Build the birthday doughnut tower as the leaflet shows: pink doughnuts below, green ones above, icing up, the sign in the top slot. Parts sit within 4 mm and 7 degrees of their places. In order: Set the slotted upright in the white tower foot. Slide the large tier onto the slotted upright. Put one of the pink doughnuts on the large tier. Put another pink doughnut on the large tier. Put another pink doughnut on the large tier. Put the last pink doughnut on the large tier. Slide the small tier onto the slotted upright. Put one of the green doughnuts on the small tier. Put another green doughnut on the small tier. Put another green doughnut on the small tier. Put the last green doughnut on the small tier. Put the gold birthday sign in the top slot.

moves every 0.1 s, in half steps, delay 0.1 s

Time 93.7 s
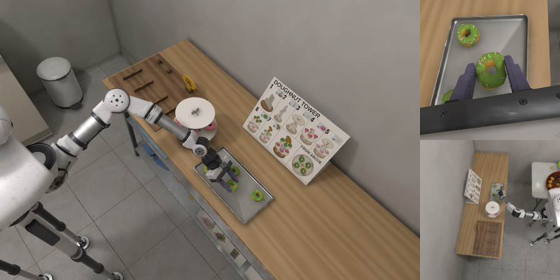C557 R542790390563565458444500417047e424719438

R467434575
R464434575502500501497
R464432575e442496537
R465432573500502500496e442516542
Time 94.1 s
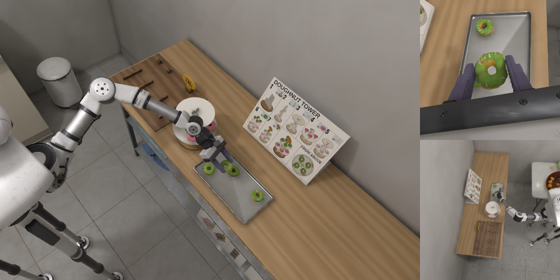C557 R534776406562566459444501417048e411716446

R467434577499500502508e446516535
R468434576e452512527
R465434573500500500500e455512524
R466434576
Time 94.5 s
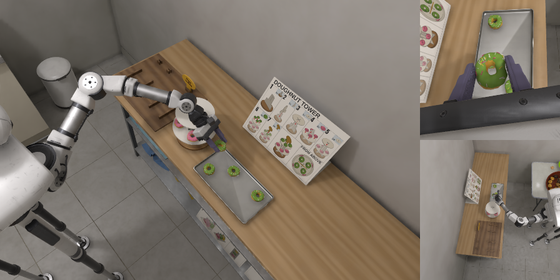C557 R526761422562566458444500417046e400718453

R466438579
R464444580
R459458586
R458470591
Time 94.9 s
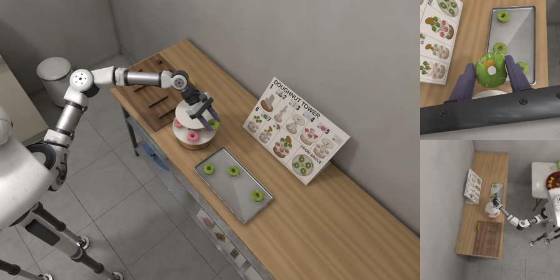C557 R518749440562566458444500417046e392719456

R457482595
R459492596
R457498595
R457504595502500501500e488512508
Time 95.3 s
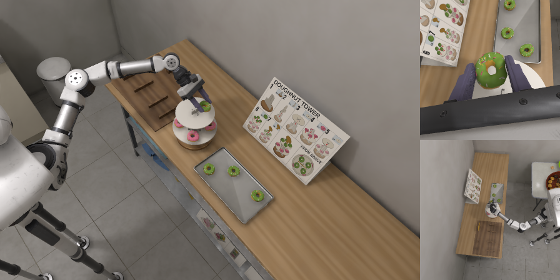C557 R509747461562566458444500417046e387723459

R461520585e491516508
R468540570e489526509
R482550542
R494542516
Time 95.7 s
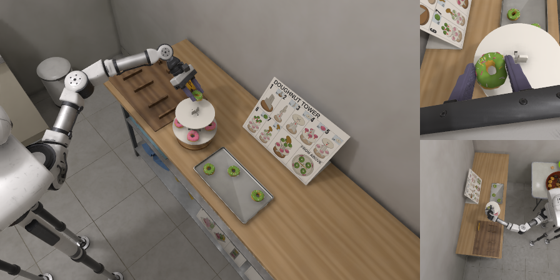C557 R502754475562566458444500417046e385727460

R500524500
hold
hold
hold
R501508496
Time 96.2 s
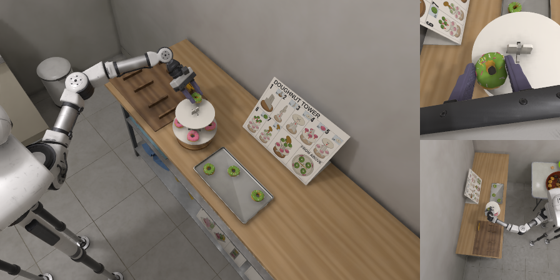C557 R502757475562567459444501417046e385729461

R502518491
R502520494
R503516497500500500519
R501510498
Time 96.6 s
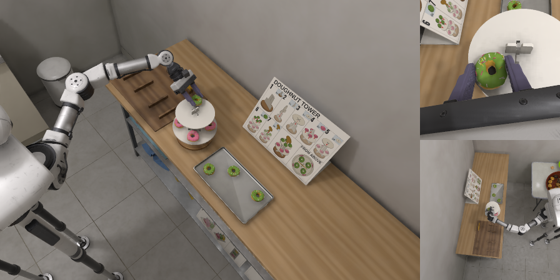C557 R502761474562567459444500417046e385731461

hold
hold
hold
hold
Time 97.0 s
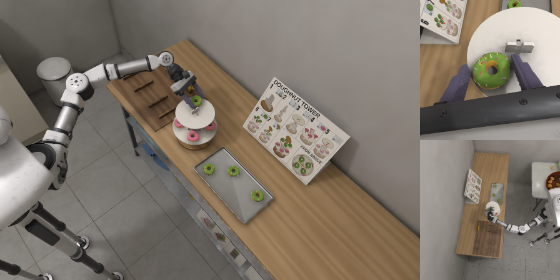C557 R502761474562567459444500417065e385731461

hold
hold
R500482500
R498462496500500500503
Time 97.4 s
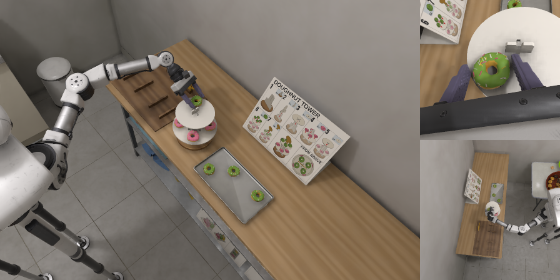C557 R502760474562567459444500417065e385730461

R497448476500498500500
R497448452500494500500
R493464425500490500500
R491488407500488500500
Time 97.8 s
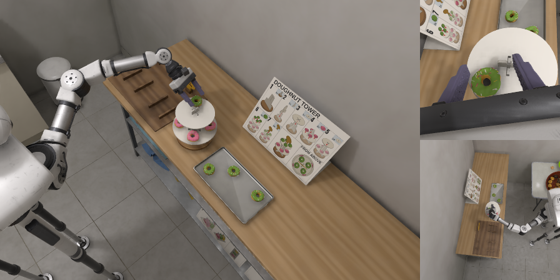C557 R502750465564567461448501415068e380723460

R490502399499488502500e454468492
R491502397499488502500e464482495
R491502397500488500500e474494499
R493504398500488500500e483502501
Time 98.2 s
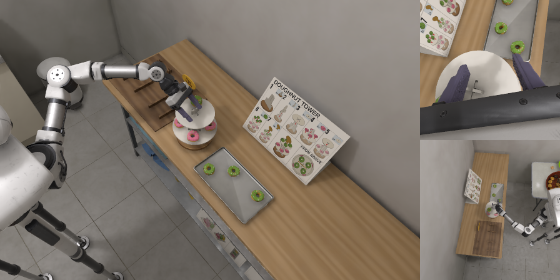C557 R500750443567567468456500410068e371718459

R499518401500486500500e497508503
R507534410500486500500e512514505
R518558428499486502500e527516505
R526578446499486502500e539524507
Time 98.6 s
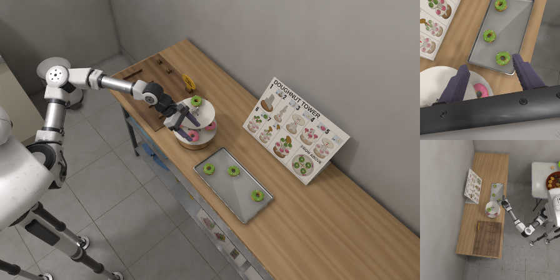C557 R501758424569568475466500406068e373720459

R533590462500486500500e544520504
R535594472500486500500
R534594476500488500500
R535594478500488500500
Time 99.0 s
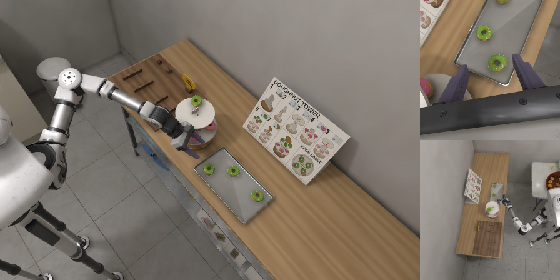C557 R509777417571568481475500403068e384722459

R534592479502488501500
R533586481502488501500
R526566485500490500500
R516544490500492500500
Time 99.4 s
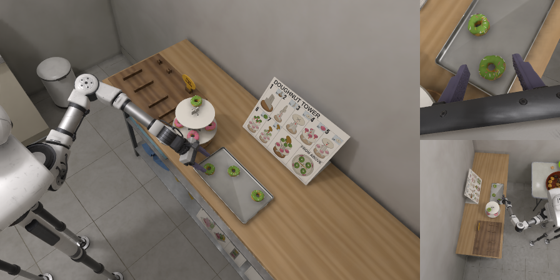C557 R516795412572568487483500402068e396731458

R507522495
hold
hold
hold
R510516506
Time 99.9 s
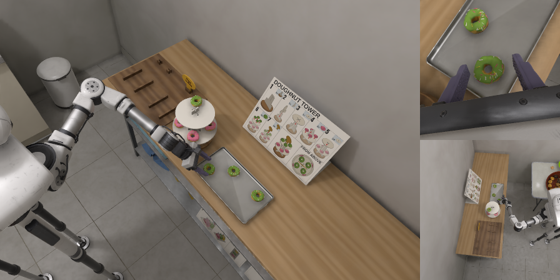C557 R516798412572568489484500401068e398733459

R519532511
R518540510
R509536505
R502522501
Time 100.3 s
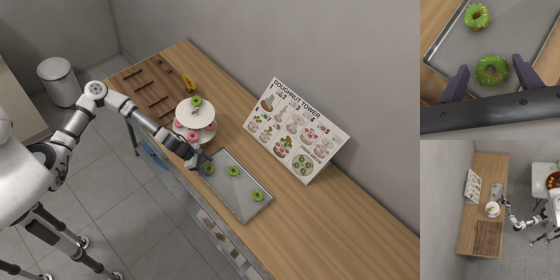C557 R520805413572568489484500401068e400739459

hold
hold
R500500500500500500478
hold
hold
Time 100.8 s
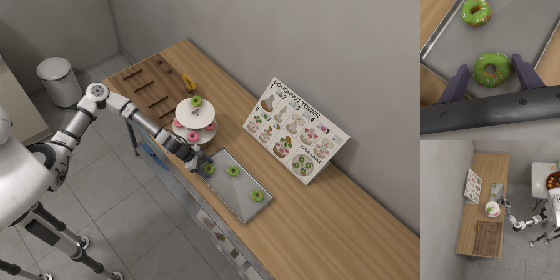C557 R520807414572568489484500401068e400740459

hold
hold
hold
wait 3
R500482500e500478497
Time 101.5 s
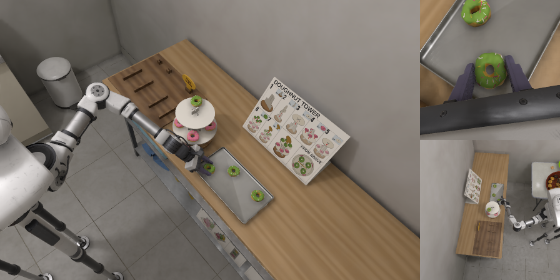C557 R520807414572568489484500401047e400740459

R500458500
R499428504
R498406509500498500500
R499394513
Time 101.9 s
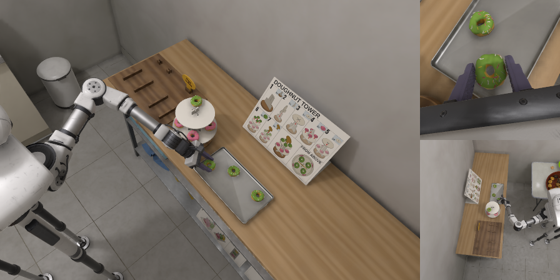C557 R519792415572568489485500401047e398729458

R501392514500498500500e477462496
R500392518500496500500e477476499
R499394520e479488503
R501396530500496497500e482498506
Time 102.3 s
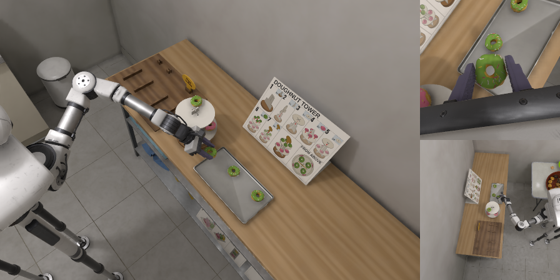C557 R519769418573568490487500401047e393723457

R499406544e480496504
R495428570500496500500e475496505
R492452591500496500500
R493476603500496497500
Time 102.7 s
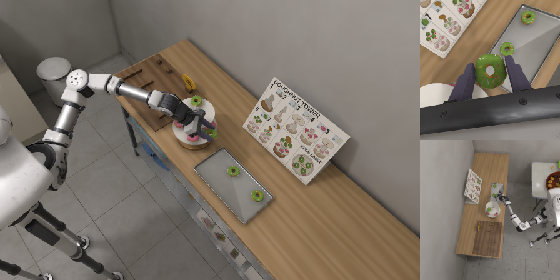C557 R518753432573568492490500401047e388723458

R492494607500496497500
R490508606
R491518598500496500500
R494524574
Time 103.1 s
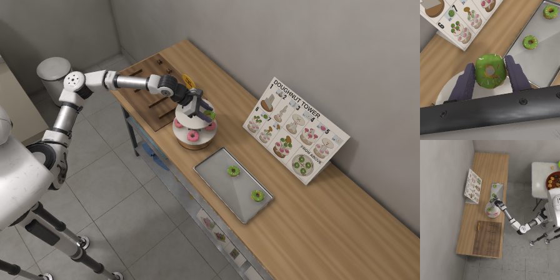C557 R516754454574567494492500400047e384730461

R496522547
R499514523
hold
hold
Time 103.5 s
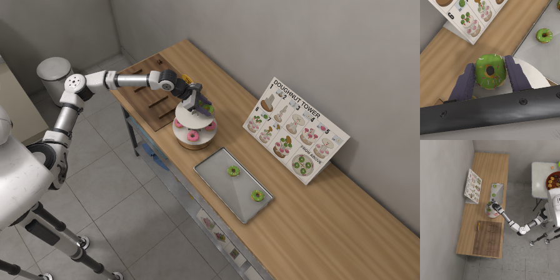C557 R515757461574567494493500400047e383733462

hold
R497510500
R496518499
R496520499
R498516499500500500518
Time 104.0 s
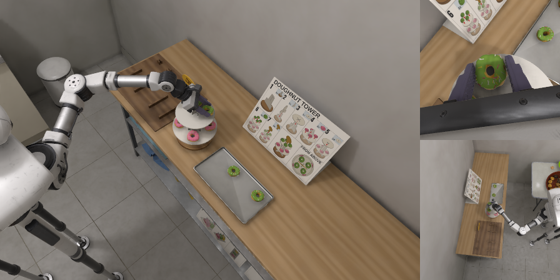C557 R515760461574567495493500400047e382734463

hold
R500504500
hold
hold
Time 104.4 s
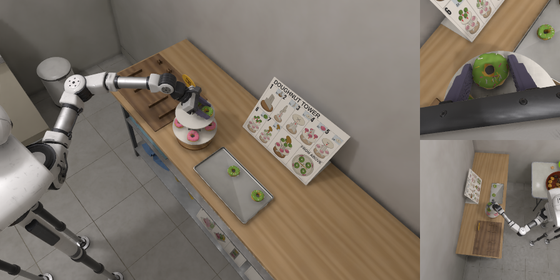C557 R514762461574567495493500400065e382735463

hold
hold
hold
R500478500
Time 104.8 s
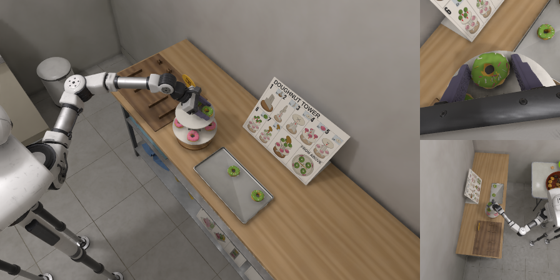C557 R514762461574567495493500400065e382735463

R503456497500500500503
R513438479500496500500
R527438457500490500500
R539460433501484498500
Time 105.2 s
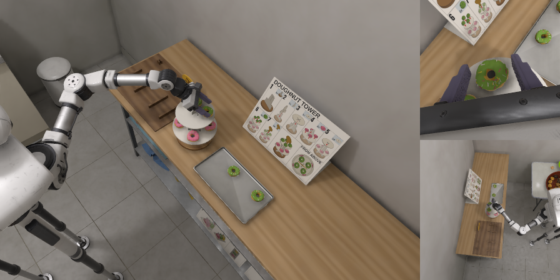C557 R516752458574567496495500400065e385727460

R545496420501480498500
R544538425501478498500e548482481
R539568433500480497500e553516491
R537582439498480499500e553524491
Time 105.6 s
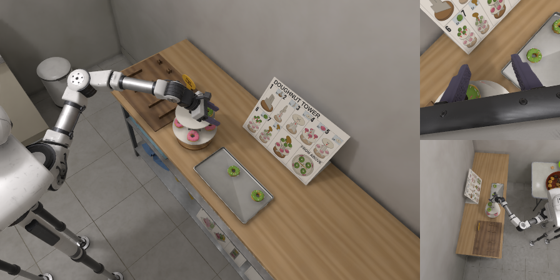C557 R526754442575566508509501400068e396722456

R534582440498480499500
R534582440501480498500
R534582440501480498500
R534584440500480500500
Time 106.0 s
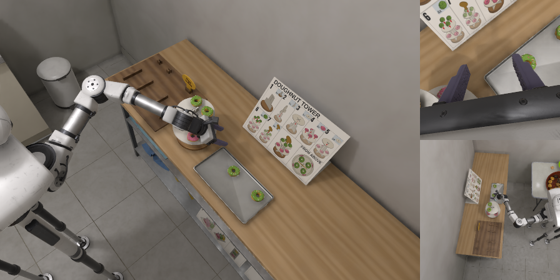C557 R533772429573566518524501403068e410727452

R534584440500480500500
R534582442501480498500e575538459
R532576445500480497500e573530452
R522560456500486497500e557522459
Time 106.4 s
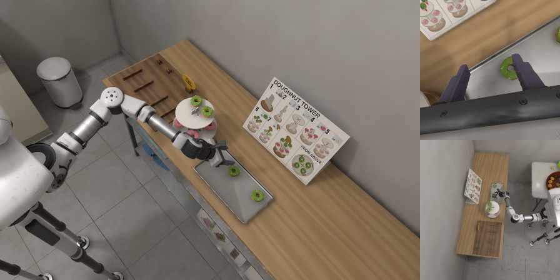C557 R541790416570565529538500407068e426735443

R515540471500490500500e538522472
R507520485e517512486
hold
hold
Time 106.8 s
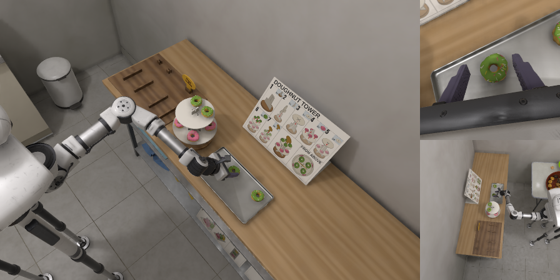C557 R544797411568565533544500410068e431738439

hold
hold
R507508504
R513518506
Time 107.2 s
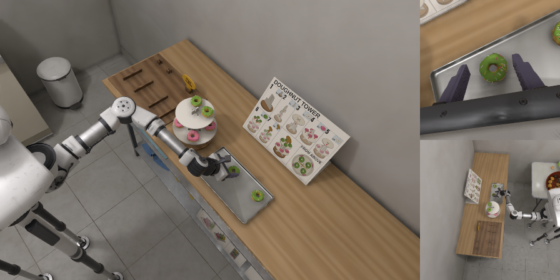C557 R544797411568565533544500410068e431738439

R515532507
R515540507
R510536504
R503526500
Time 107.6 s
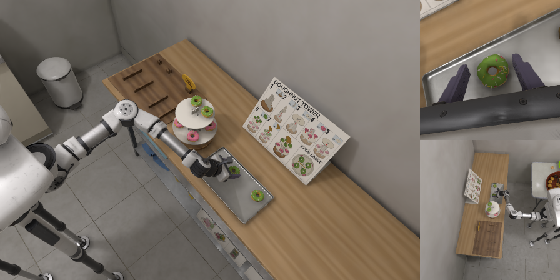C557 R547804413568565533544500410068e433743438

R500514500
hold
hold
R500500500500500500479
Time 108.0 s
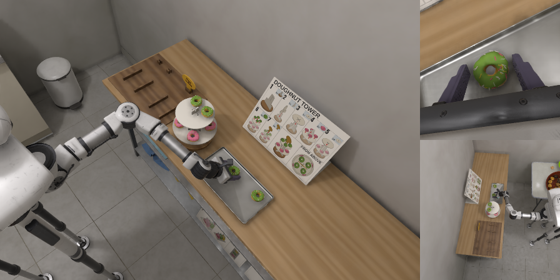C557 R547807412568565533544500410068e433745438

hold
hold
hold
hold
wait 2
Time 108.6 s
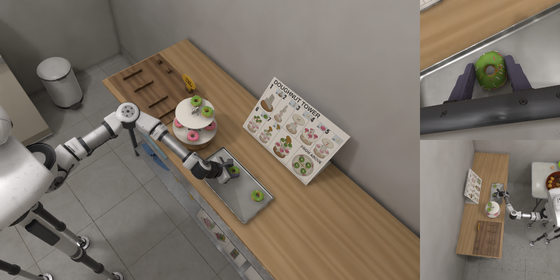C557 R547807412568565533544500410047e433745438

hold
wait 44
R500482500
R497462503
R485436508500496500500
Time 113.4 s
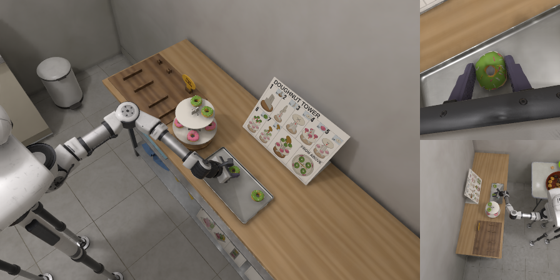C557 R547803413568565533544500410047e432743438

R470422516500490500500e475446513
R454418526500486500500
R440424533500482500500
R433426537499480502500
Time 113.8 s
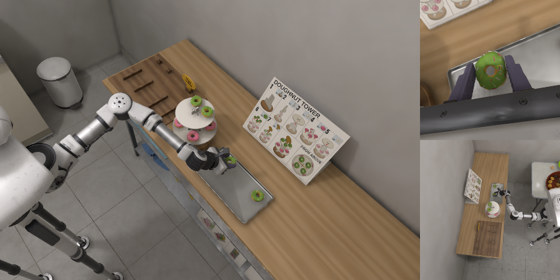C557 R538786418565565539552500415047e425731442

R433428537499480502500
R433428537500480503500
R432428536500480503500e455474522
R432426536500478500500e456488523
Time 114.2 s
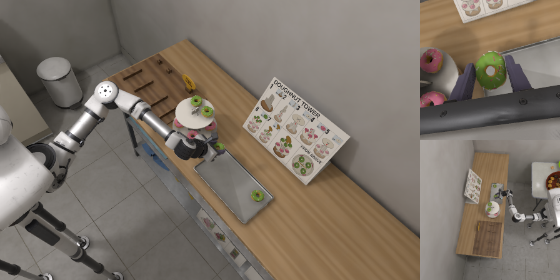C557 R523770425558566548564500423047e415723447

R435428539500478500500e459502526
R432436547499478502500e456498523
R430450559499478502500
R435474571500476503500
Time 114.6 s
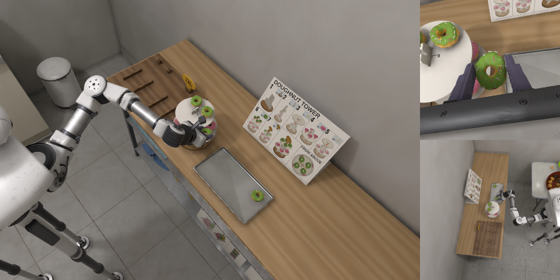C557 R508757435550566556575499434047e405721452

R446494577500478503500
R462508562500484500500
R476510543500490500500
R489506522
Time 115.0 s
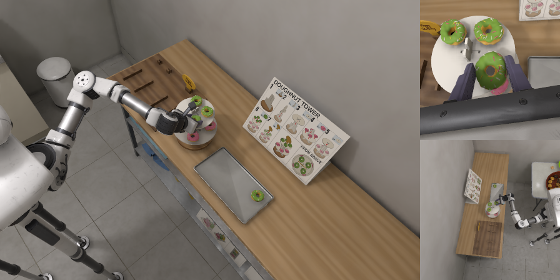C557 R500757448542567561582500443047e396721456

hold
R500502500500498500500
hold
hold
